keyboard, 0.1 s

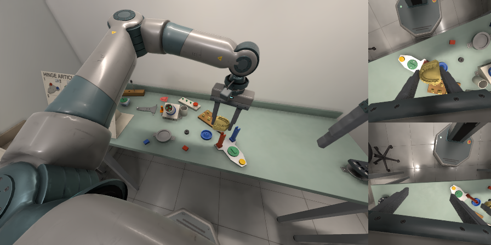R 419 264 148, 0 100 0, -90 0 43, 128. L 158 383 348, -1 100 0, -89 -1 45, 60. Base. Head 25 47. Camera 562, 0 73 68, 100 0 0

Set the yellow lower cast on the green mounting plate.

L> d19 f11 s9 e7 x10
